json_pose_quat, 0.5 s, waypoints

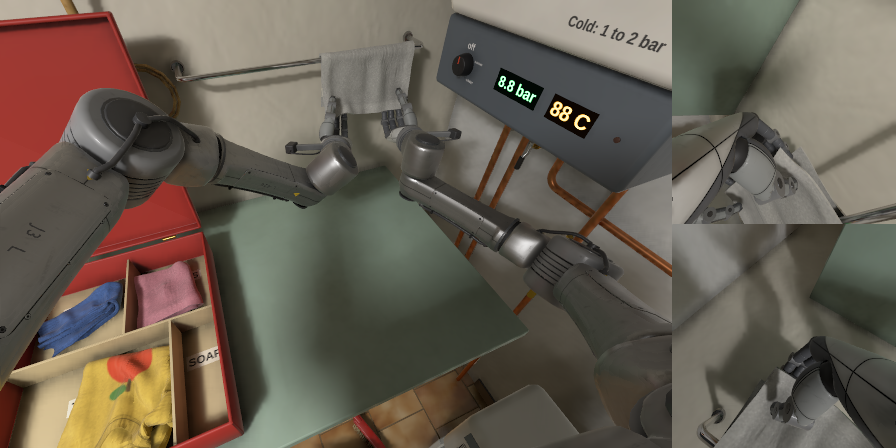R 875 -332 292, 85 -2 53, 53 -1 -85, 24, tips 15 29 134, 25 69 135, 6 68 135, -11 69 131. L 838 -153 303, 84 -21 50, -48 13 87, 23, tips 15 -30 134, 25 -69 136, 7 -68 135, -11 -69 132. Base. Head -12 46. Camera 137 -19 646, 68 -14 -72, -20 -98 0
{"right": {"position": [0.875, -0.332, 0.292], "rotation": [0.610, -0.338, 0.348, -0.626], "gripper": 0.024, "thumb": [0.015, 0.029, 0.134], "index": [0.025, 0.069, 0.135], "middle": [0.006, 0.068, 0.135], "ring": [-0.011, 0.069, 0.131]}, "left": {"position": [0.838, -0.153, 0.303], "rotation": [0.685, 0.394, 0.308, 0.529], "gripper": 0.023, "thumb": [0.015, -0.030, 0.134], "index": [0.025, -0.069, 0.136], "middle": [0.007, -0.068, 0.135], "ring": [-0.011, -0.069, 0.132]}, "base": [0.000, 0.000, 0.000], "head": [-0.202, 0.801]}

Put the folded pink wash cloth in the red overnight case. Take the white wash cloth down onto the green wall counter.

{"right": {"position": [0.879, -0.332, 0.286], "gripper": 0.008, "thumb": [0.016, 0.037, 0.134], "index": [0.025, 0.062, 0.135], "middle": [0.006, 0.061, 0.135], "ring": [-0.011, 0.061, 0.131]}, "left": {"position": [0.840, -0.154, 0.297], "gripper": 0.008, "thumb": [0.017, -0.037, 0.134], "index": [0.025, -0.060, 0.136], "middle": [0.007, -0.061, 0.136], "ring": [-0.011, -0.061, 0.132]}}
